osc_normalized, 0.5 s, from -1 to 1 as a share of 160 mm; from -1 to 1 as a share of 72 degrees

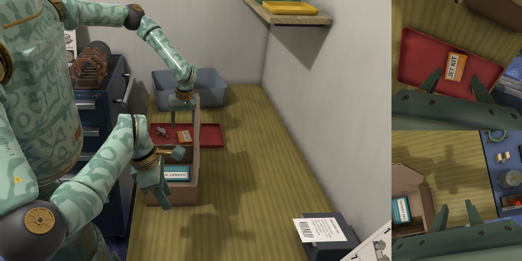R 393 -204 942, 35 -2 -94, -4 -100 0, 40. L 469 269 877, -1 -1 -100, -100 -9 1, 69. Base. Camera 391 -804 1507, 10 85 -52, 99 -10 3

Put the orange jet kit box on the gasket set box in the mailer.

[0.000, 0.000, 0.000, 0.000, 0.000, 0.000, 0.27, 0.018, 0.012, -0.175, 0.000, 0.000, -0.007, -0.25, 0.000, 0.000, 0.000]
